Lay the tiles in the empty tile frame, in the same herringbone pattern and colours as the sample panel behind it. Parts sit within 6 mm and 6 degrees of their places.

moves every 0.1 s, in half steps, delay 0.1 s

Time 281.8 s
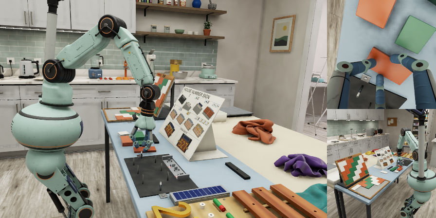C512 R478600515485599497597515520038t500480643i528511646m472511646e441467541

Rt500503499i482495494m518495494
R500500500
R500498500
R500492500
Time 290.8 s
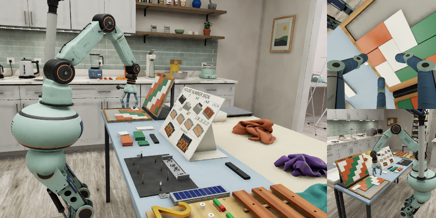C512 R445582645491599489565514574064t500460647i535520646m465520646e414452610

R539502381497470500500
R538502379497468500500
R536500381497468500500
R536500381497470500500
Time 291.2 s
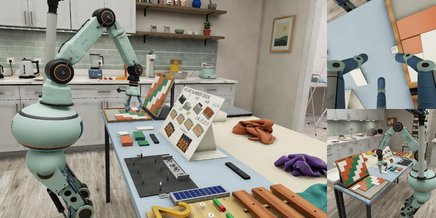C512 R452582622493599487548515586064t500460647i535520646m465520646e417449601

R538502379499470498500
R538500379499470498500
R536500381497470500500
R538500379497468500500
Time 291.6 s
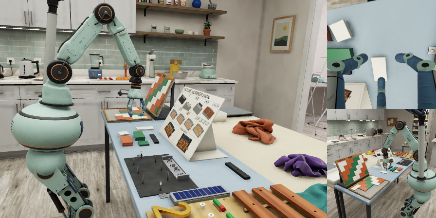C512 R461582593496599486524515596064t500460647i535520646m465520646e420445586

R538500379497470500500
R539500381497470500500
R539504381497470500500
R540510378497470500500
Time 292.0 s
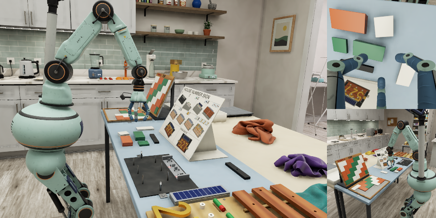C512 R469583566499599485501515599064t500460647i535520646m465520646e424446574

R538524379499470498500
R538536379499470498500
R537542385496470498500
R534540400496474498500
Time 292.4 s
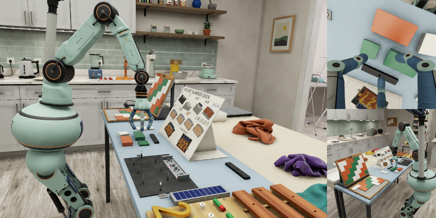C512 R476590541503599486479515597064t500460647i535520646m465520646e432452561

R523530432497484500500
R513516465499492498500
R506506488499496498500
hold
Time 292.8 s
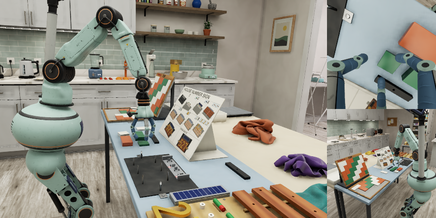C512 R480594531504599485471515594064t500460647i535520646m465520646e435456555

hold
R502506499
R502514499
R503520500499500498500
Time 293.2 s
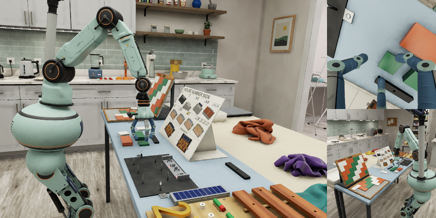C512 R480595531504599485471516594064t500460647i535520646m465520646e436456555

R501524502
R500522500
R500518500
R500510500
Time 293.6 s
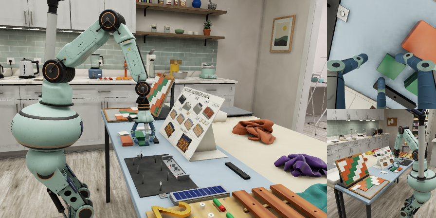C512 R480599531505599485471516594064t500460647i535520646m465520646e438459555

R500504500
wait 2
R500500500500498500500t500512500i490495500m510494500
R500500503
Rt500512500i490494500m510494500
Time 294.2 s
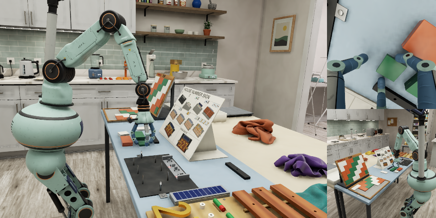C512 R480600531505599485470516594054t500466647i531518646m469517647e439460554

R500500500503500500500t500500499i498500499m502500499
Rt500501498i493497497m507498497
R500502500500500500500
Rt500505499i491496498m509497498
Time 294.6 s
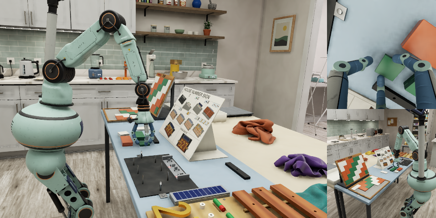C512 R480600531505599486470515594046t500472645i529515646m472515646e439460554

Ri492497499
Rt500502500
hold
hold
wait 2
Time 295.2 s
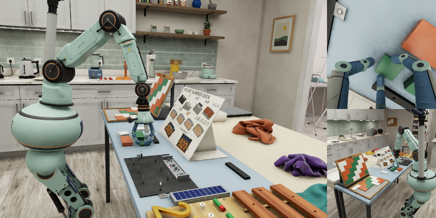C512 R480600532505599486470515594042t500476645i528514646m472514646e439460554

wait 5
R502496499
R498486501
R491466515t500501500i492498498m508498498
R479446534i491498497m509497497
R460440566t500502499i490497497m510497497
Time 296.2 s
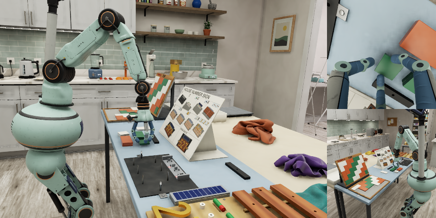C512 R479595534505599485470515594042t500476645i528513646m472513646e434454557

R446446593t500503499i488496496m512496496
R438466606t500503499i487496496m513496496
R436484610501500502500t500503499i486496495m514496495
R436496610t500503499i485496495m515496495
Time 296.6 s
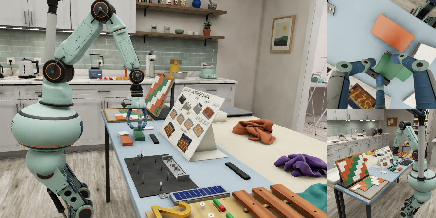C512 R467585554505599485470516594039t500479644i528512646m472511646e423444570

R433500613t500503498i484495494m516496494
R433502613t500503499i483495494m517496494
R433502616
R435502612504498502500
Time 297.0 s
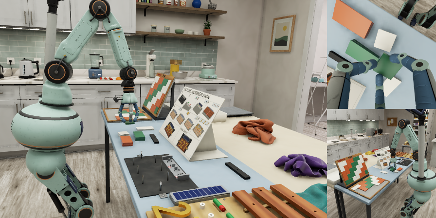C512 R453585578505599485470516594036t500482642i529510646m472510646e416441582

R433502613
R433504613t500499500
R434508614
R433518616
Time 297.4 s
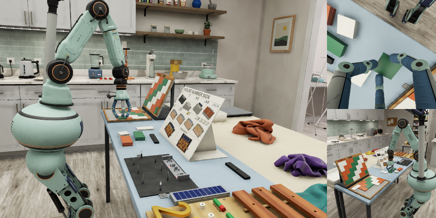C512 R438585603506599485469516594036t500483642i529510646m472510646e409441594

R435528612502500503500
R440534605
R446534593
R462524565
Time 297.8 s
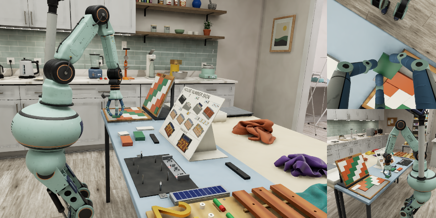C512 R425591626505599485469516594036t500482642i529510646m472510646e406447610

R480514536
hold
R498502504
hold
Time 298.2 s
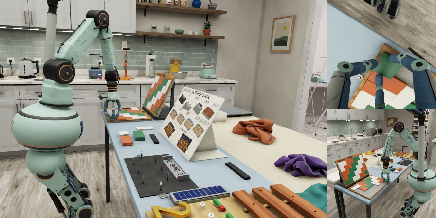C512 R421593633505599486469515594036t500482642i529510646m472510646e405449613

R500500500
hold
hold
hold
hold
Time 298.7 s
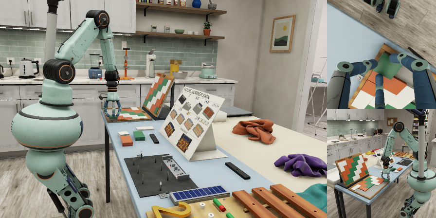C512 R421593633504599486469515594036t500482642i529510646m472510646e405449613

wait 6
R498504504503500500500
R498508507506500501500
R499512506
R500512503
R500512500
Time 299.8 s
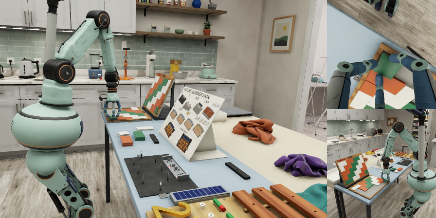C512 R421595634504599488468512594036t500482642i529510646m472510646e406451615

R502510499
R503508498
R503504498
hold
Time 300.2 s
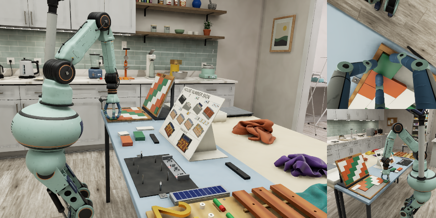C512 R421597634504599489468512594036t500482642i529509646m473510645e407452615

R500502497500502500500
hold
R502502499
hold
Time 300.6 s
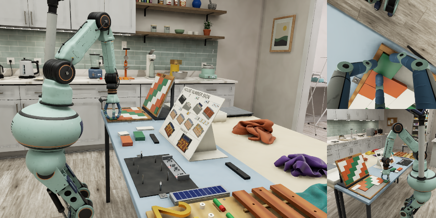C512 R421597634504599489469512594036t500482642i529509646m473510645e407452615

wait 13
R502502496i484495494m515495495
R504500495t500495502i489497496m510498497
R502496496t500481504i502505500m496506501
R502486493t500468504i515513500m482514501
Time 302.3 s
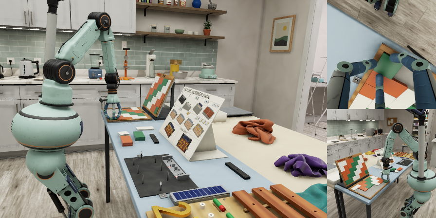C512 R421597633504599489469512594041t500475644i530511646m473511645e407451615

R507468479t500470502i519515500m479516501
R515454461t500482500i515513500m484512500
R528452428i507507500
R541462400
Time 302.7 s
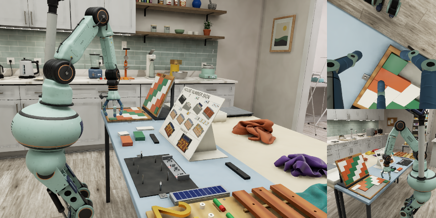C512 R425588624504599489469512594090t500447646i546526646m454526646e406444604

R547478385497502500500m499501500
R548492379
R549498374
R549500374496500498500
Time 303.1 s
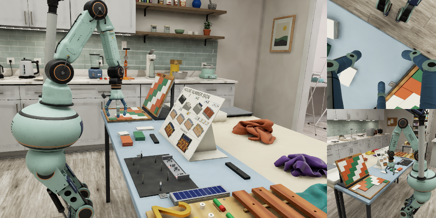C512 R435585598504599489470512595092t500446646i547527647m453527646e409440589

R549500374
R547500375494502499500
R547498375
R547500372
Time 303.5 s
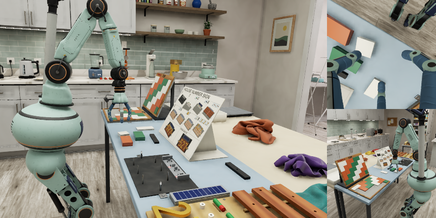C512 R445585571504599487471513595092t500446646i547527647m453527646e415440576

R546508373496500498500
R546514376
R543520386496502501500
R539524397
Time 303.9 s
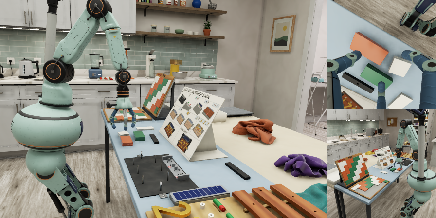C512 R454589544503599486471514595092t500446646i547527647m453527646e423444562

R528520428496500498500
R515512461
R508504484
hold
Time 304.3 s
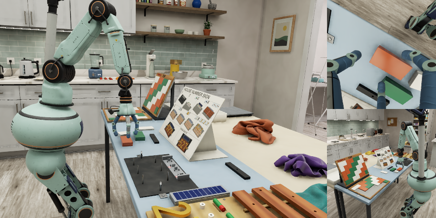C512 R458592534504599485472516595092t500446646i547527647m453527646e427448556

hold
hold
R500506503t500505500i496498500m505497500
R501512504
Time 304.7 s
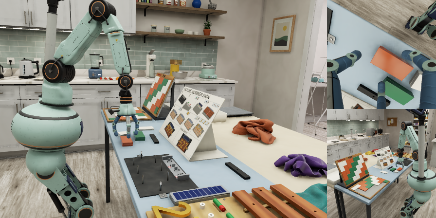C512 R458592534504599485472516595091t500447646i546527647m454527646e427448556

R500518503t500505500i496498500
R501522502t500505500i496498500m505497500
R500520500t500505500i496497500
R500516500i496497500m504498500
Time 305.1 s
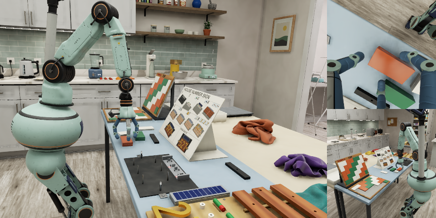C512 R458596534504599485471516595077t500454646i541524647m460523646e431451556

Rt500503500i496498500m504498500
Rt500507499i491495499m509495499
R500500500t500500501i499500500m500500501
Rt500498500m498501500
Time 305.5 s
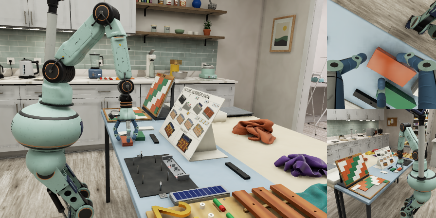C512 R458597535504599485472516595065t500459646i535520646m466520646e431452556

hold
Rt500507500i495497500m506496500
Rt500512500i490494500m510494500
R500500500502500499500t500512500i490494500m510494500
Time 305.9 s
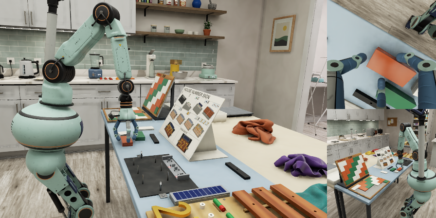C512 R458597535504599485472516595064t500460647i535520647m466520647e431452556

Rt500512500i490494500m511494500
Rt500509500i499500500m501500500
Rt500501499i495498498m505498498
Rt500499499i492497497m508497497
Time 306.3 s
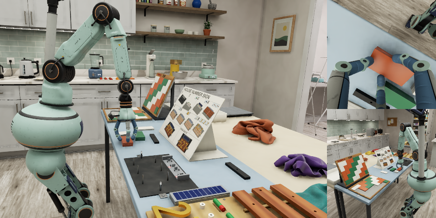C512 R458597535505599485472515595046t500474646i530516647m471515647e431452556

Rt500501498i489495497m511495497
Rt500504499i490496498
hold
Rt500503499i489497497m511497497
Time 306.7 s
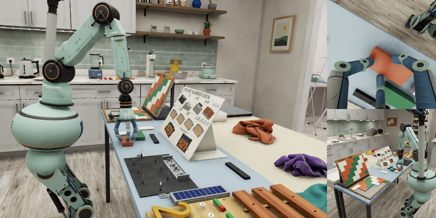C512 R458597535505599485472515595041t500476645i528513646m472512646e431452556

Rt500503500i488497497m512497497
Rt500503499i487496496m513496496
Rt500503499i486496496m514496496
Rt500503499i485496495m516496495
Rt500503499i484495495m517496494
Rt500503499i482495494m518496494
Rt500503499i481495494m519495493
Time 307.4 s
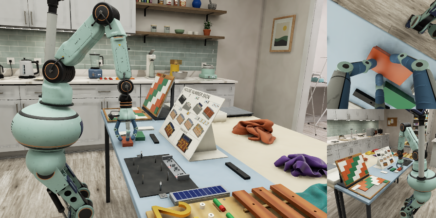C512 R458597535505599485472515595036t500481643i529510646m472510646e431452556

hold
hold
R500500500
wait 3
R500496500
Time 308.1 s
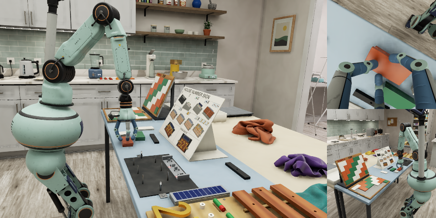C512 R458598535505599485472515595034t500484642i528509646m472509646e431452556

R498488504
R493472518
R487458535
R476452567500498500500
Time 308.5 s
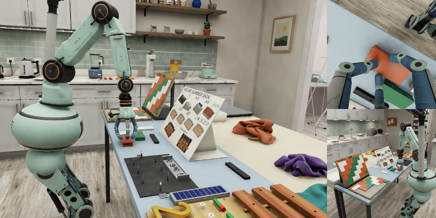C512 R457593537505599485472515595034t500484642i528509646m472508646e426447559

R464454597
R460468612
R457484617
R457496617
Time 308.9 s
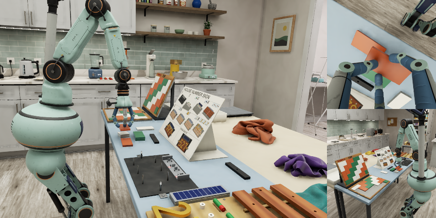C512 R450585558505599484471516594034t500484642i528509646m472508646e416440572

R457502617504498502500
R456504620
R455502618
R455502618
